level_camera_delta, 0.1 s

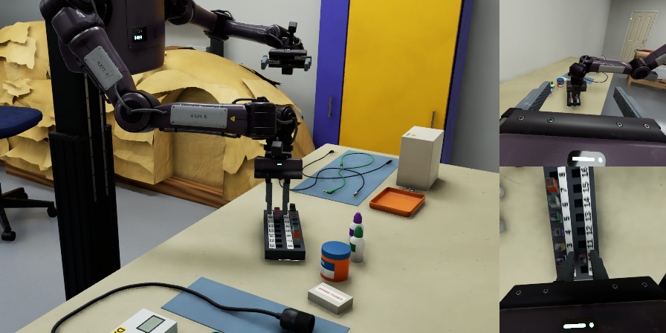R 74 505 1149, 0 95 -30, -100 0 1, 25. L 103 222 1507, -15 8 -98, -99 1 16, 110. Camera 555, 1 33 94, 100 -2 0

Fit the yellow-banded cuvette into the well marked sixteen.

R502483499500500500500 L500500500500500500500
